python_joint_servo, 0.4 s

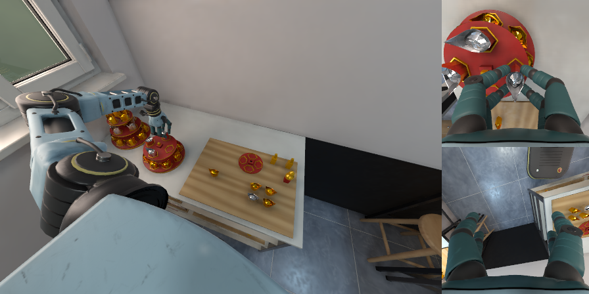R joints 137 102 -112 134 -80 113 126, 300 -368 1121, 0 0 -100, 0 100 0, 112, tips 19 -66 131, 19 66 131, -19 66 131, -19 -66 131. L joints 47 88 -71 76 -85 66 3, 369 600 888, 0 0 -100, 96 28 0, 15, tips 19 15 131, 19 -16 131, -19 -16 131, -19 15 131. Torso joints 760. Base. Head 36 52. Camera 113 45 1453, 50 36 -79, 59 -81 0
right.servo_j([2.386, 1.784, -1.960, 2.341, -1.389, 1.967, 2.199])
right.gripper.move(0.112)
right.move_thumb(0.019, -0.066, 0.131)
right.move_index(0.019, 0.066, 0.131)
right.move_middle(-0.019, 0.066, 0.131)
right.move_ring(-0.019, -0.066, 0.131)
left.servo_j([0.819, 1.539, -1.246, 1.335, -1.492, 1.148, 0.056])
left.gripper.move(0.015)
left.move_thumb(0.019, 0.015, 0.131)
left.move_index(0.019, -0.016, 0.131)
left.move_middle(-0.019, -0.016, 0.131)
left.move_ring(-0.019, 0.015, 0.131)
torso.move(0.760)
base.move(0.000, 0.000, 0.000)
head.move(0.627, 0.907)

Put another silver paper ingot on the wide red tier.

left.servo_j([0.810, 1.524, -1.252, 1.318, -1.491, 1.133, 0.044])
left.gripper.move(0.012)
left.move_index(0.019, -0.014, 0.130)
left.move_middle(-0.019, -0.014, 0.130)
left.move_ring(-0.019, 0.013, 0.131)
head.move(0.626, 0.908)
